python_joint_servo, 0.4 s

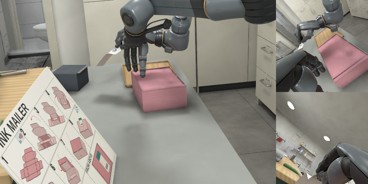R joints 43 50 -77 111 134 80 -71, 612 -124 963, 86 -7 -50, 50 -6 86, 0, tips 16 42 122, 24 51 124, 6 51 123, -12 45 119. L joints 45 58 -52 105 91 -58 -38, 542 118 939, -1 1 -100, -14 99 1, 50, tips 16 -13 124, 27 -80 124, 6 -80 125, -16 -81 121. Torso joints 727. Base. Camera 556 1354 1321, 0 -94 -35, -100 3 -7
right.servo_j([0.754, 0.873, -1.335, 1.938, 2.347, 1.403, -1.247])
right.gripper.move(0.000)
right.move_thumb(0.016, 0.042, 0.122)
right.move_index(0.024, 0.051, 0.124)
right.move_middle(0.006, 0.051, 0.123)
right.move_ring(-0.012, 0.045, 0.119)
left.servo_j([0.780, 1.005, -0.914, 1.824, 1.590, -1.014, -0.655])
left.gripper.move(0.050)
left.move_thumb(0.016, -0.013, 0.124)
left.move_index(0.027, -0.080, 0.124)
left.move_middle(0.006, -0.080, 0.125)
left.move_ring(-0.016, -0.081, 0.121)
torso.move(0.727)
base.move(0.000, 0.000, 0.000)

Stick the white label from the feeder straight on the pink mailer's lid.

right.servo_j([0.693, 0.851, -1.449, 2.083, 2.165, 1.490, -1.275])
right.move_thumb(0.021, 0.067, 0.109)
right.move_index(0.023, 0.034, 0.115)
right.move_middle(0.006, 0.043, 0.119)
right.move_ring(-0.013, 0.045, 0.119)
left.servo_j([0.780, 1.005, -0.914, 1.824, 1.589, -1.014, -0.656])
left.move_index(0.026, -0.080, 0.124)
left.move_ring(-0.016, -0.080, 0.121)
